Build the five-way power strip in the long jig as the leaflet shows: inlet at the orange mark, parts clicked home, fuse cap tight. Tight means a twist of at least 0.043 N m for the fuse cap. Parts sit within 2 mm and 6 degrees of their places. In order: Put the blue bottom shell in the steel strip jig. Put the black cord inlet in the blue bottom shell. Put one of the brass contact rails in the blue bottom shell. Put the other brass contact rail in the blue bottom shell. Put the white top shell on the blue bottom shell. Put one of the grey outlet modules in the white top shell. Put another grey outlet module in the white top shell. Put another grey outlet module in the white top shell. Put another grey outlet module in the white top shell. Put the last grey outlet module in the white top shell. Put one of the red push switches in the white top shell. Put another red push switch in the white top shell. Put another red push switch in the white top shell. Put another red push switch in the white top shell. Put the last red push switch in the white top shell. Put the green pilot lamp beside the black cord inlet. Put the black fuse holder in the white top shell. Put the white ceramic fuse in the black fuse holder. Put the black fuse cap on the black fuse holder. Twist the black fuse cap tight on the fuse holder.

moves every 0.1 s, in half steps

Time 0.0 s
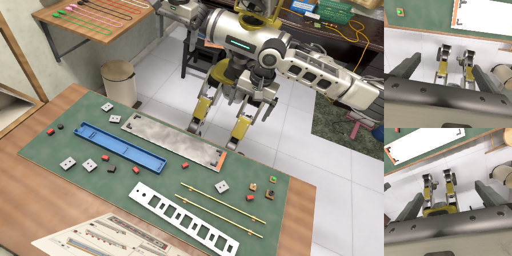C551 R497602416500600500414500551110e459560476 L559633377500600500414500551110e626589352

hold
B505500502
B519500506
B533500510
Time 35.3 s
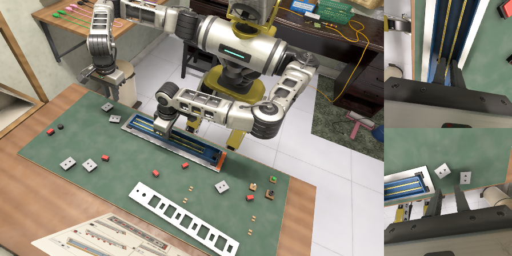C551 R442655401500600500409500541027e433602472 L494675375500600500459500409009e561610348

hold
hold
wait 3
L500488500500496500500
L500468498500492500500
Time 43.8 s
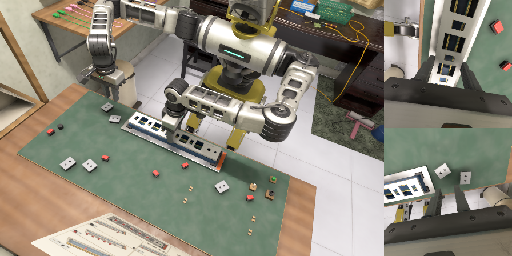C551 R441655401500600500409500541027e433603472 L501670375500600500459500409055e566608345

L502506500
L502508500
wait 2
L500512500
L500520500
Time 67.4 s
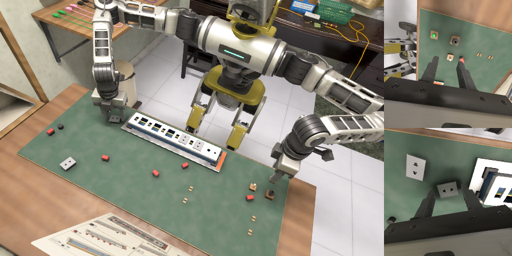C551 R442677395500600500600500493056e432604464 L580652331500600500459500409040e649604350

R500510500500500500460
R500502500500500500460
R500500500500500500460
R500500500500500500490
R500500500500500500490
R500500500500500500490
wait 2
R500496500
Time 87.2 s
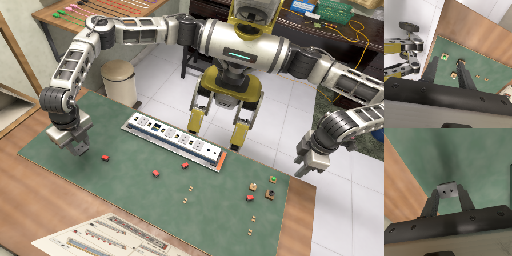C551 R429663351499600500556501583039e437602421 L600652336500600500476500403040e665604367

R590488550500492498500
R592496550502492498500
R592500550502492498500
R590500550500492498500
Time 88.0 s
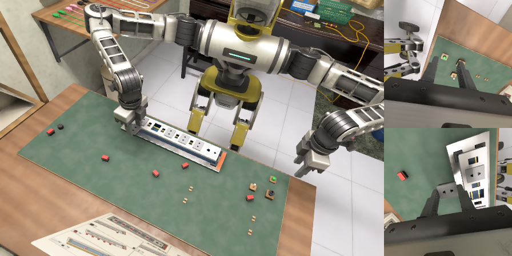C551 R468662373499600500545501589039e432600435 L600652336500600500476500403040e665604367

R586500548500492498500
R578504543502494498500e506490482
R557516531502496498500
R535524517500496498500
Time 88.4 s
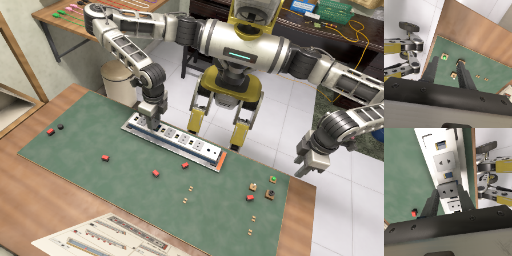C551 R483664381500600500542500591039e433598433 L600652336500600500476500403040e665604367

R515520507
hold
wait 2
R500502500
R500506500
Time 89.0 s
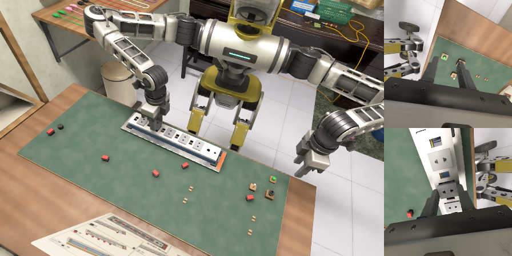C551 R484666382501600500541500591039e433599432 L600652336500600500476500403040e665604367

R500510500
R500510500500500502500
R500508500
hold
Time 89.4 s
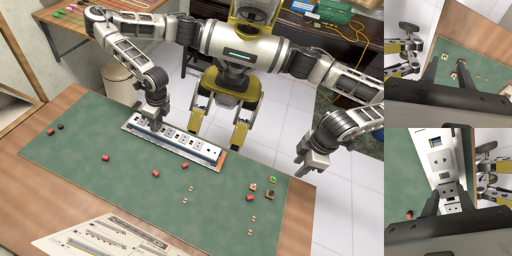C551 R484667382500600500541500591039e433600431 L600652336500600500476500403040e665604367

hold
R498502500
R498500500
R500502500
R500504500
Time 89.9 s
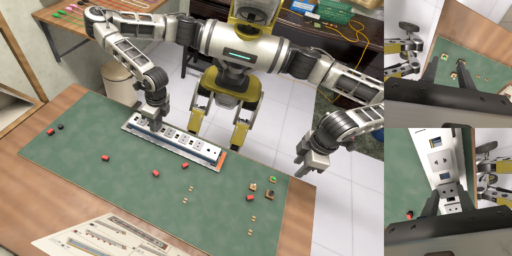C551 R484667382500600500541500591039e433600431 L600652336500600500476500403040e665604367

R500504500
hold
hold
R500506500
R500510500
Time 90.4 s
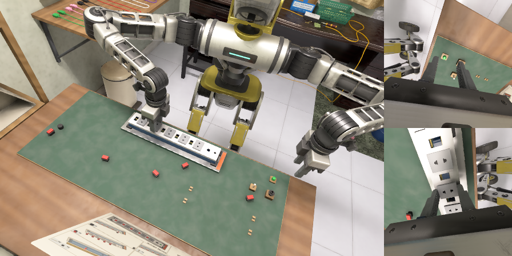C551 R484668382500600500541500591039e433600431 L600652336500600500476500403040e665604367

R500514500
R500518500
R500522500
R500526500
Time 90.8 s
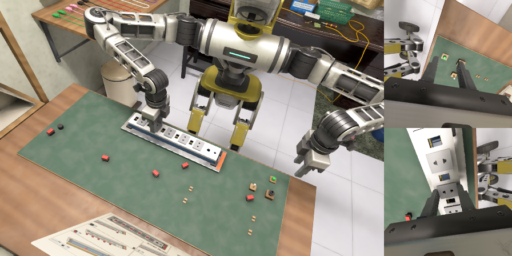C551 R484669382500600500541501591039e433601431 L600652336500600500476500403040e665604367

hold
hold
R500516500
R500506500
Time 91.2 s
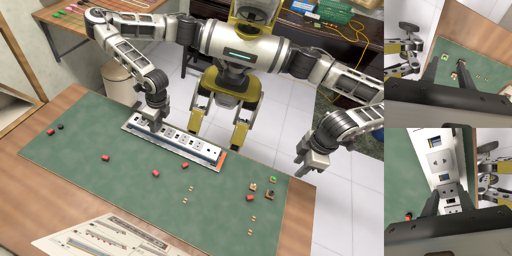C551 R484669382499600500541501591039e433601431 L600652336500600500476500403040e665604367

R500504500
R500502500
R500500500
R500498500
R500496500
R500494500
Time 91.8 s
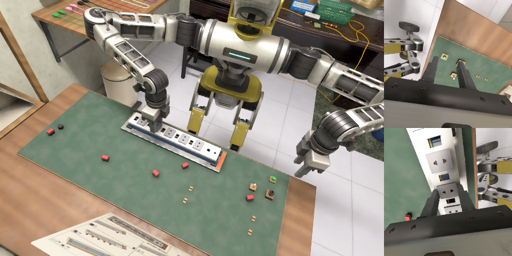C551 R484669382500600500541500591039e433601431 L600652336500600500476500403040e665604367

hold
hold
hold
R500502500
R500506500500500498513
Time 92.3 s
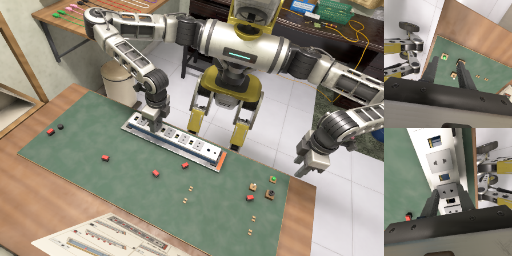C551 R484669382499600500541500591041e433601431 L600652336500600500476500403040e665604367

hold
hold
R500500500
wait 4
R500498498500498500500
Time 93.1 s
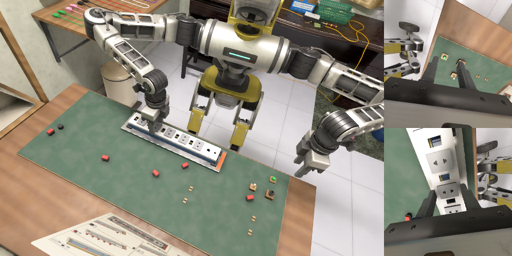C551 R484669382500600500541500591052e433601431 L600652336500600500476500403040e665604367

R501482494500494500500
R501468484500484500500
R504476458500466500500e515480465
R506492432500448500486
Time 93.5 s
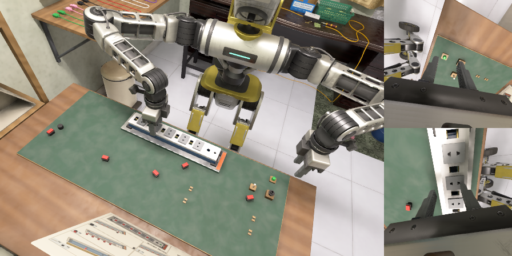C551 R484664375500600500523500597052e434598428 L600652336500600500476500403040e665604367

R508500410500434500500
R509502400500424500500
R509500396500420500500
R509502398498422500500
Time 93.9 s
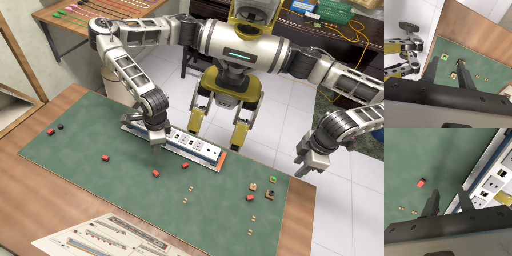C551 R486664353500600501467499594038e442598412 L600652336500600500476500403040e665604367

R508510410498428500500
R507520424498438500500e541512447
R505530448498450500500
R503534470498462500500
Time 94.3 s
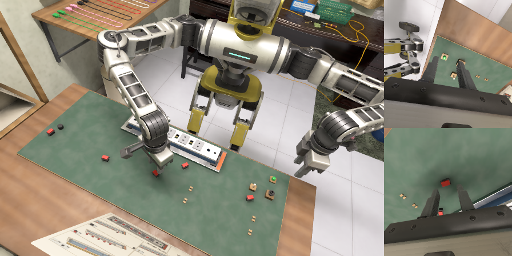C551 R488669339500600500430500571038e451601400 L600652336500600500476500403040e665604367

R499524488498478500500
hold
hold
hold
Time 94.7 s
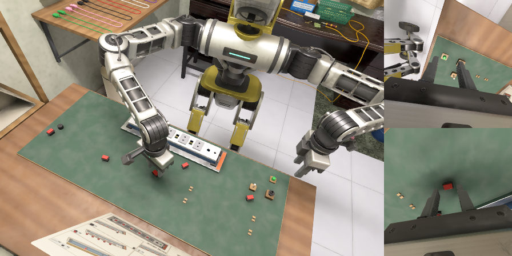C551 R488671338500600500426501567038e451603399 L600652336500600500476500403040e665604367

R498518498
R498532498
R500526500
R502508500500498500462
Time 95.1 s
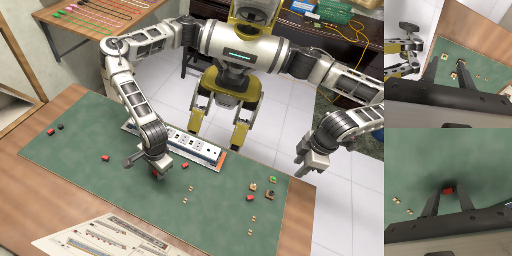C551 R488676338500600500426500567032e451606399 L600652336500600500476500403040e665604367

hold
R500500500
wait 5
R500496502500504500500
R500476504500516500500
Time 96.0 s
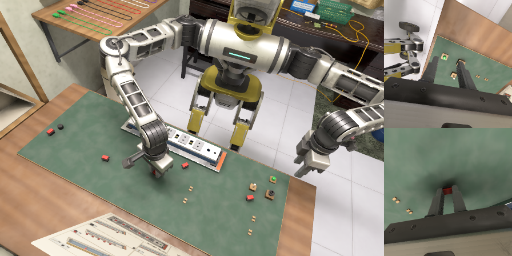C551 R488676338500600500426500567019e451605399 L600652336500600500476500403040e665604367

R501454510500530500500
R503444534500546500500
R503446558502560500500
R505458577500568500500e468466547
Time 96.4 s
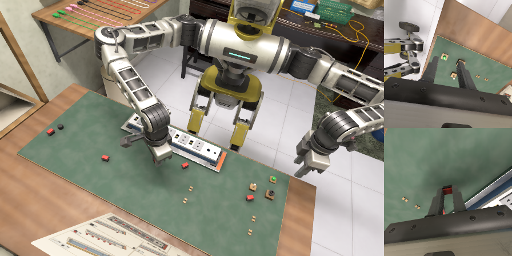C551 R488665345500600500452500588019e447600404 L600652336500600500476500403040e665604367

R506472589500570500500
R505486595502570500500
R505494595502570500500
R506498587502566500500
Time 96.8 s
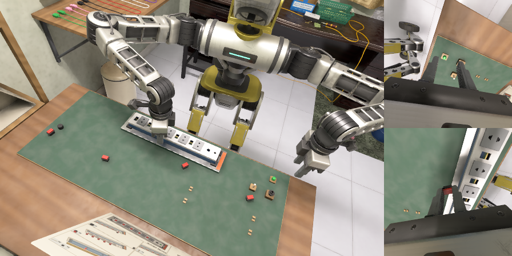C551 R490661365500600499503501600019e440596417 L600652336500600500476500403040e665604367

R507504577502560500500
R505516559502548498500
R503524536500534498500
R501518516500518500500
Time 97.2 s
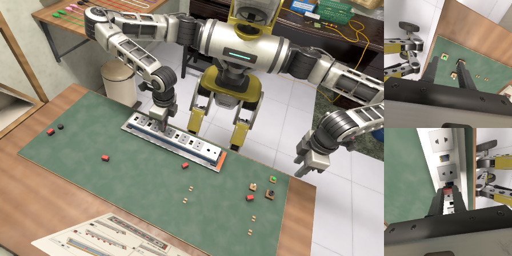C551 R491663378500600500539500592019e436597424 L600652336500600500476500403040e665604367

hold
hold
R500500500
R500502500
R500504500
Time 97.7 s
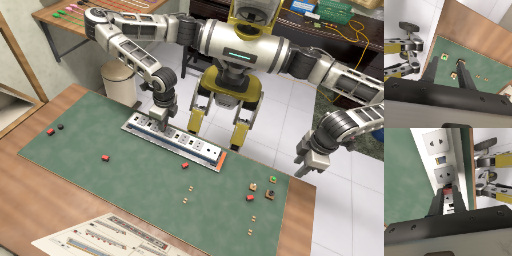C551 R491664379500600500541500591019e436598424 L600652336500600500476500403040e665604367

R500506500
R500510500
R500512500e502500496
Re500496500
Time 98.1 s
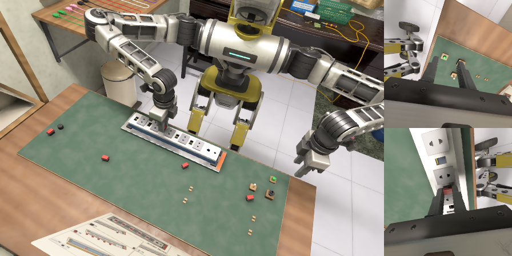C551 R491666379500600500541500591019e436598424 L600652336500600500476500403040e665604367

hold
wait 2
R500502500
R498500502
R498502502
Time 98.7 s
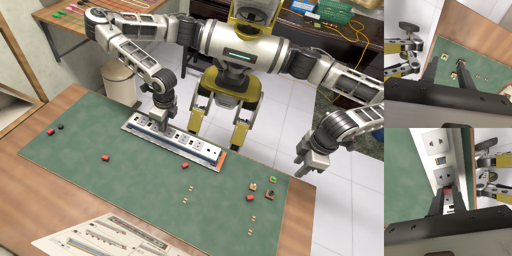C551 R490666379500600500541500591019e436597424 L600652336500600500476500403040e665604367

R500506500
hold
hold
R500500500
hold
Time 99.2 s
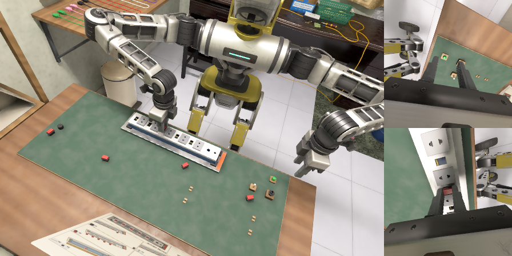C551 R490667379500600500541500591019e436598424 L600652336500600500476500403040e665604367

hold
R500506500
R500512500
R500514500
R500514500
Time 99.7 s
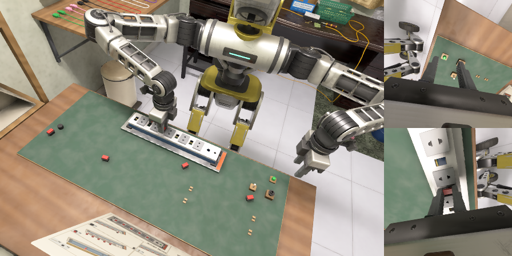C551 R490668379500600500541500591019e436598424 L600652336500600500476500403040e665604367

R500518500
R500522500
hold
hold
R500514502
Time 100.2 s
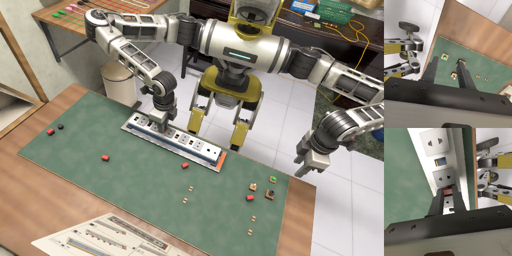C551 R490668379500600499541501591019e436599424 L600652336500600500476500403040e665604367

R500506502
R500504500
R500502500
R500500500
R500498500
R500496500
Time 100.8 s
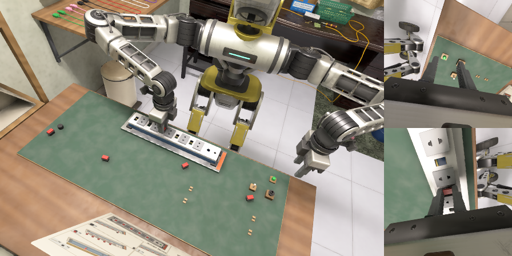C551 R490668379500600500541500591019e436599424 L600652336500600500476500403040e665604367

R500494500
hold
hold
hold
R500502500
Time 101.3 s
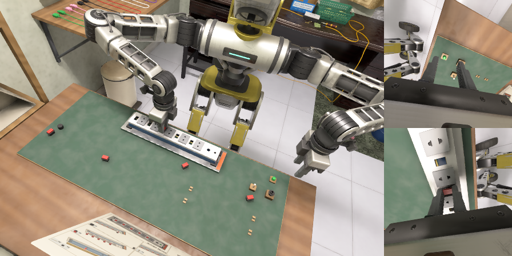C551 R490668379500600500541500591019e436599424 L600652336500600500476500403040e665604367

R500504500500500500513
R500504500
hold
hold
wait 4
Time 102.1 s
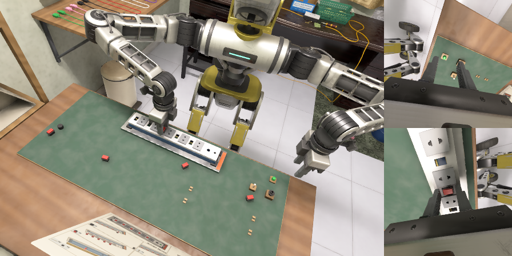C551 R490668379500600500541500591032e436599424 L600652336500600500476500403040e665604367

R498498500500502500500
R492482495500510500500
R481468488500522500500
R456474474500538500500
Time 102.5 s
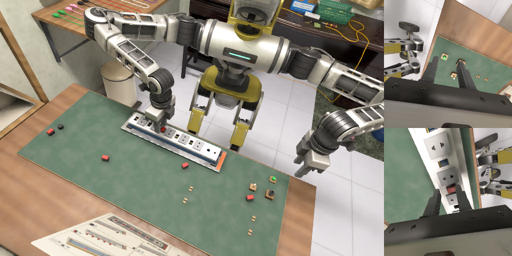C551 R487664377500600500552500586032e435598425 L600652336500600500476500403040e665604367

R435490460500554500500e494496518
R420498453500562500500e495498516
R416500448500566500506e497504506
R414502448500568502500e500504498
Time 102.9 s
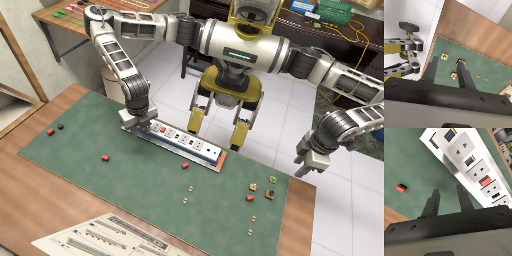C551 R470663366501600500585499552038e434598428 L600652336500600500476500403040e665604367

R415502446500568502500e503500492
R415500446500568500500
R416504448500566500500
R426514453500560502500
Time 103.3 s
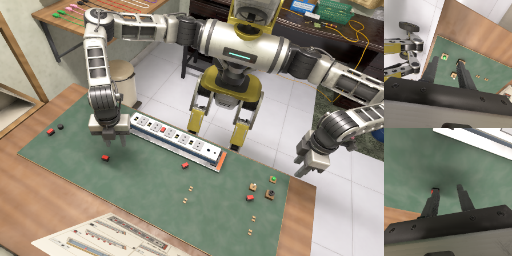C551 R451664355501600501600499504038e435598425 L600652336500600500476500403040e665604367

R437524460498554502500
R458534474498542502500
R479536486500532502500
R493524493500518502500
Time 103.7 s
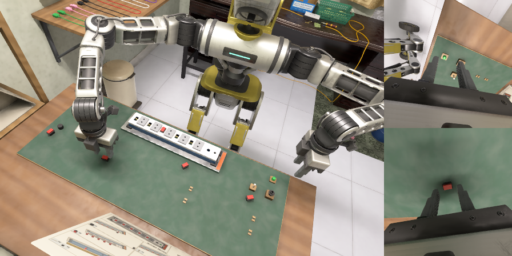C551 R443671350500600501597500474038e437602421 L600652336500600500476500403040e665604367

hold
hold
hold
R500516500
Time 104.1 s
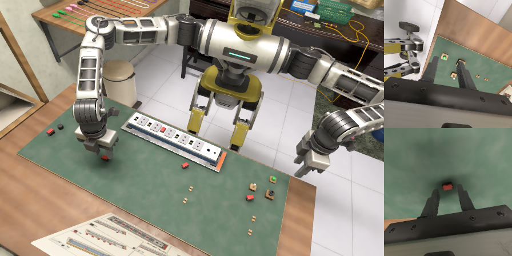C551 R443672350500600500596500473038e437602420 L600652336500600500476500403040e665604367

R500532500
R500526500
R500510500500500500462
hold
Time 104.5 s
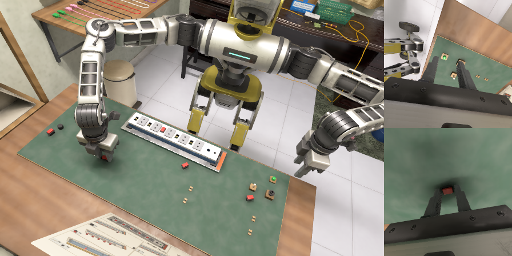C551 R443676350500600500596500473019e437604420 L600652336500600500476500403040e665604367

hold
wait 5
R500496500500498500500
R502476502500486500500
R507456507500472500500
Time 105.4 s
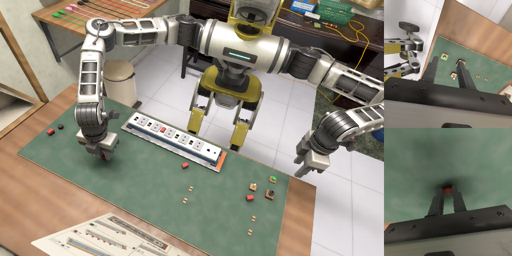C551 R443674350500600500597500478019e437603420 L600652336500600500476500403040e665604367

R522446522500456500500
R537446539500444500500e489472537
R551456553500438500500
R561472562502436498500
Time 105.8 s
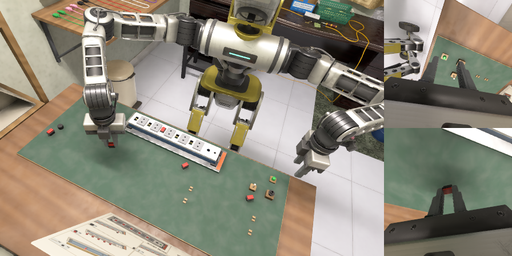C551 R451663358499600499599501517019e434598428 L600652336500600500476500403040e665604367

R562486564502434498500
R564492566502434498500
R566496566500434500500
R564500564500434500500
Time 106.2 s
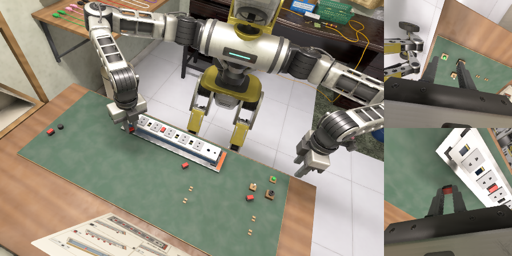C551 R465661372499600499578501563019e432599436 L600652336500600500476500403040e665604367

R559502560502440498500
R551506553502448498500
R537516539502458498500e499502506
R522524524502470498500
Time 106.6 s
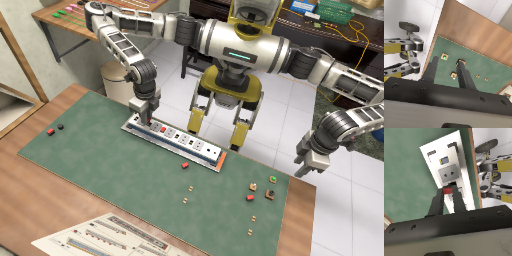C551 R476662384500600500547500588019e431600440 L600652336500600500476500403040e665604367

R511518509500484500500
hold
hold
hold
R498502500
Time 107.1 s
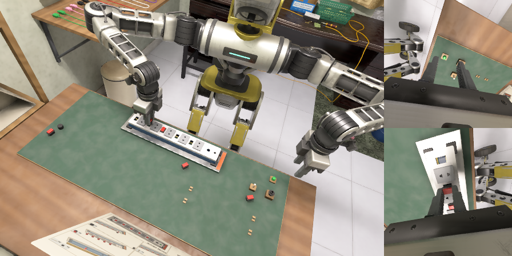C551 R477664385500600500541500591019e431600439 L600652336500600500476500403040e665604367

R498506500
R500510500
R500512500
R500508500
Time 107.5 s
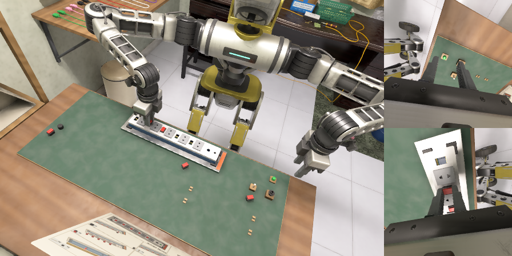C551 R477667385500600500541500591019e431601439 L600652336500600500476500403040e665604367

hold
hold
R500506500
R500512500
R500514500
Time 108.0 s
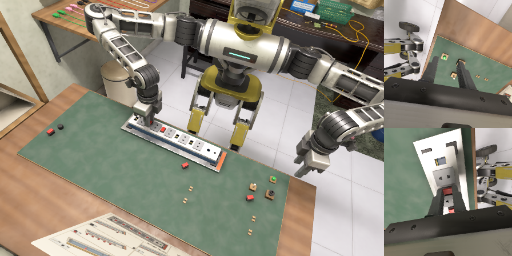C551 R477668385500600500541500591019e431601439 L600652336500600500476500403040e665604367

R500514500
R500518500
R500522500
hold
hold
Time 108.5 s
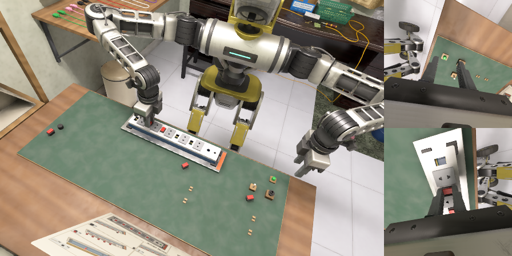C551 R477668385499600499541501591019e431601439 L600652336500600500476500403040e665604367

R500514500
R500506500
R500504500
R500502500
R500500500
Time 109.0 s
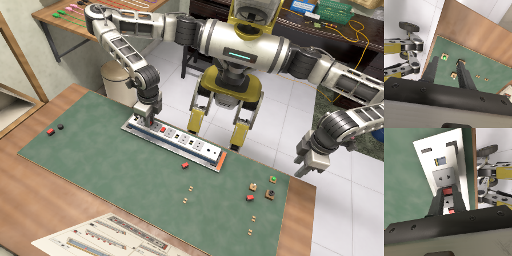C551 R477668385500600500541501591019e431602439 L600652336500600500476500403040e665604367

R500498500
R500496500
R500494500
hold
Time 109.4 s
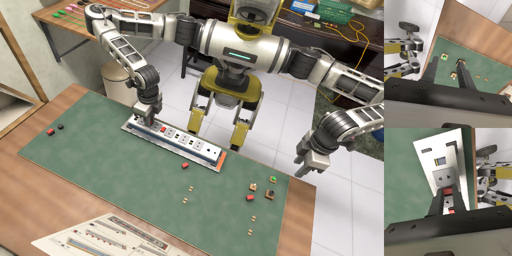C551 R477668385500600500541500591019e431601439 L600652336500600500476500403040e665604367

hold
hold
R500502500
R500506500500500500513
hold
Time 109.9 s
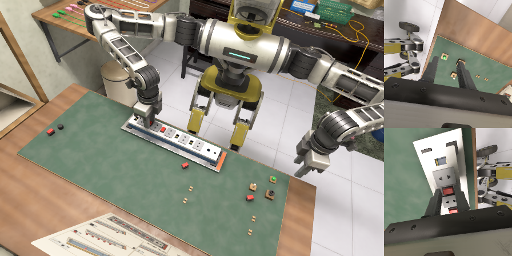C551 R477668385499600500541500591032e431602439 L600652336500600500476500403040e665604367

hold
hold
R502498498500502498500
R509482491500506500500
R522468476500512500500e509474469
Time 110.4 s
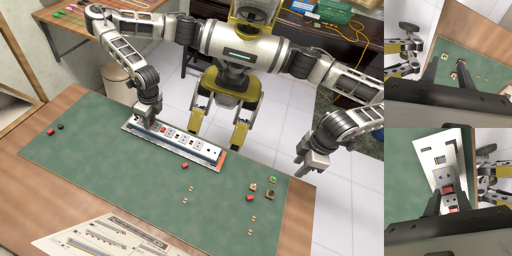C551 R478667384500600500543500590032e431601438 L600652336500600500476500403040e665604367

R545474452500522500500
R564490432500528500506
R573500424500530500500
R573502422500532500500
